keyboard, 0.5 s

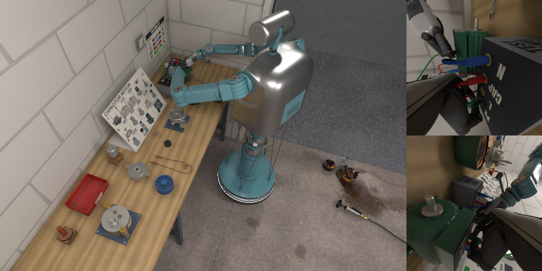R -134 1191 1555, -79 46 42, -47 0 -88, 1, tips 14 36 106, 18 58 109, 6 45 62. L -245 1223 1453, -75 64 16, -21 0 -98, 0, tips 16 -36 106, 18 -58 109, 6 -44 66. Base. Camera 1323, 1 79 61, 100 -2 0

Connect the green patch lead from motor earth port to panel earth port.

R> f1 z15 thumb 2 -10 2 index -1 12 -1 middle 0 -2 7 L> w1 z15 thumb 0 9 1 index -1 -8 1 middle 0 0 3
